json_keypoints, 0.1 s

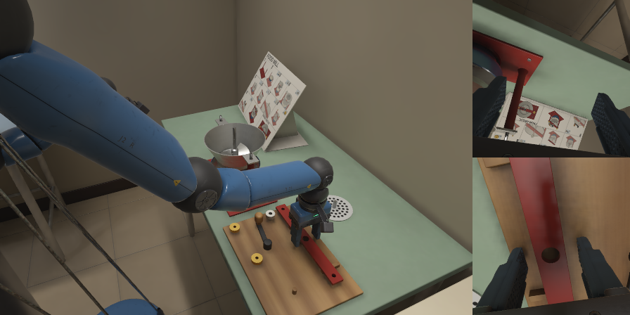R 587 -251 38, 0 0 -100, -98 22 0, 56. L 396 270 186, 56 4 -83, -6 100 0, 94. Base. Camera 108 -618 721, 46 67 -58, 82 -58 -2
{"right": {"points": [586.9, -250.9, 157.8, 623.5, -259.0, 37.7, 549.7, -242.7, 37.9]}, "left": {"points": [328.3, 265.4, 285.4, 392.1, 326.9, 186.4, 399.3, 213.1, 186.0]}, "base": [0.0, 0.0, 0.000]}

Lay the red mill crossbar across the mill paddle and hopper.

{"right": {"points": [587.1, -250.8, 149.4, 604.1, -254.7, 29.4, 569.4, -247.0, 29.5]}, "left": {"points": [328.2, 265.4, 285.4, 392.0, 326.8, 186.4, 399.2, 213.1, 186.1]}, "base": [0.1, 0.0, 0.000]}
